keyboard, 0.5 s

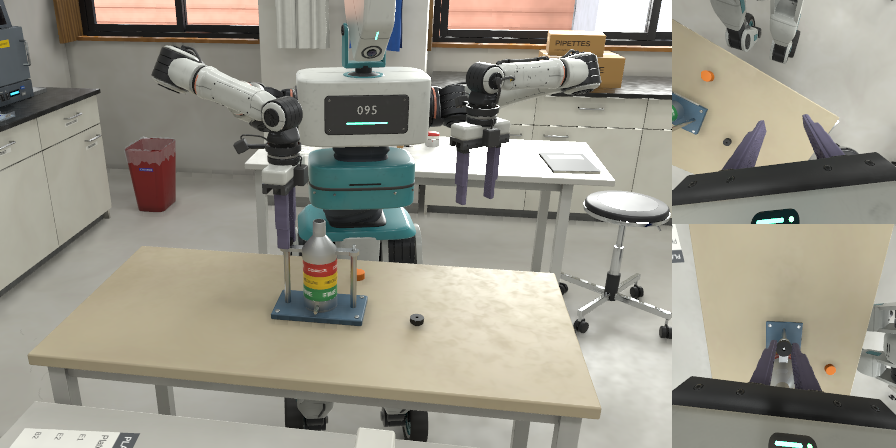R -101 533 1220, 0 100 0, 25 0 97, 27. L 310 490 1365, 0 100 0, 87 0 49, 69. Base. Camera 693, 0 38 93, 100 0 0

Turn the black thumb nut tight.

R> z15
